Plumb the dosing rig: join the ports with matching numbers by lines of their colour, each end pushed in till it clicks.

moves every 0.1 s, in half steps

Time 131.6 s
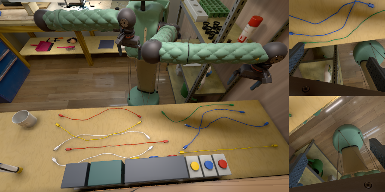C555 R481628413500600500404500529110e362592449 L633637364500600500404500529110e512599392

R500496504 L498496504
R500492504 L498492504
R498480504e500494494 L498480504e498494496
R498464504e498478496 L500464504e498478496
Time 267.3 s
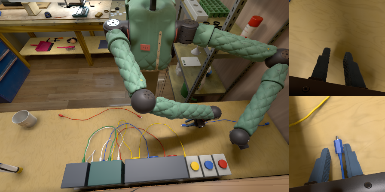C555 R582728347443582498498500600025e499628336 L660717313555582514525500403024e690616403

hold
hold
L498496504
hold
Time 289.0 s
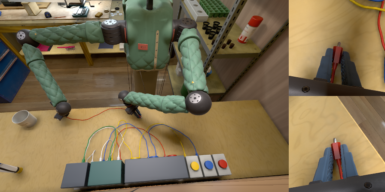C555 R339735365445582516528500596015e316621449 L494735364548582469446500416015e567629334

hold
hold
R502490502 L504490502
R508478500500496500500 L506478500500502500500
R524458495500490500500 L514460497500504500500
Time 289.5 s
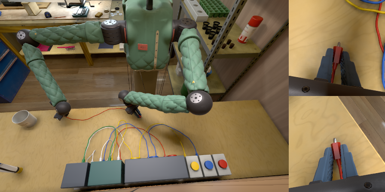C555 R340733364445582515526500596015e316621450 L494732364548582468445500417014e568628334

R542442492500484500500 L522446493500508500500
R565432485500480502500 L537434486500510502500
R581430480500478502500 L545430480500512500500
R593430474500476500500 L551430476500510500500
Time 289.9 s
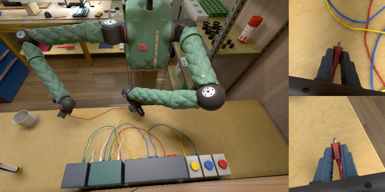C555 R353719361443582507512500599015e316621449 L502720360545582465439500421014e577616334

R593432474500476500500 L551432474500510500500
R593434472500478500500 L551434474500510500500
R593434474500478500500 L551434474500510498500
R595436474500478500500 L551436476500510498500
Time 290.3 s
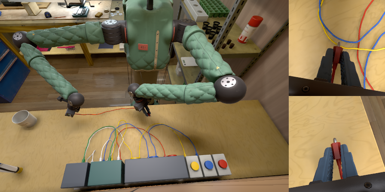C555 R372707355442582497496500600015e317619439 L512707355543582462433500426014e590603336

R599438473500476500500 L553440474500512500500
R603450471500476500500 L555452475500512500500
R610462469500474500500 L559466473498512500500
R614478469500474500500 L561480471498512500500
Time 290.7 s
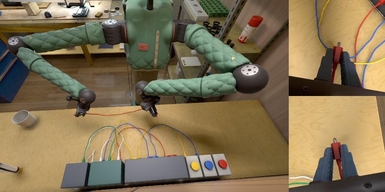C555 R391698349443582488480500598015e321617422 L522698350540582459428500431014e605592340

R612490469500474500500e544490380 L561490471500512500500
R614496467500472500500e556486377 L563496471500514500500
R612498467500472500500 L561498473500514500500
R614498469500472500500 L561498473500512500500
